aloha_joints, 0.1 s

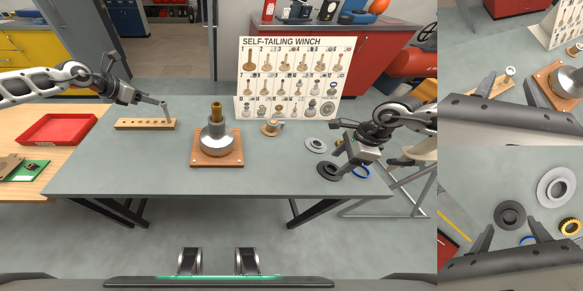R joints 105 76 -125 103 -91 69 -43, 389 -403 56, 0 0 -100, 94 -34 0, 72. L joints 89 59 -98 87 -73 35 -23, 599 254 166, 57 -48 -67, -65 -76 0, 58. Torso joints 381. Base. Head 0 50. Camera 117 0 469, 64 0 -77, 0 -100 0
[1.553, 1.036, -1.704, 1.515, -1.278, 0.613, -0.393, 0.53, 1.829, 1.324, -2.176, 1.806, -1.589, 1.209, -0.756, 0.65, 0.381, 0.000, 0.000, 0.000, 0.001, 0.874]

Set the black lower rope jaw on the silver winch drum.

[1.553, 1.035, -1.704, 1.514, -1.278, 0.614, -0.393, 0.53, 1.805, 1.315, -2.181, 1.795, -1.595, 1.181, -0.755, 0.65, 0.381, 0.000, 0.000, 0.000, 0.000, 0.873]
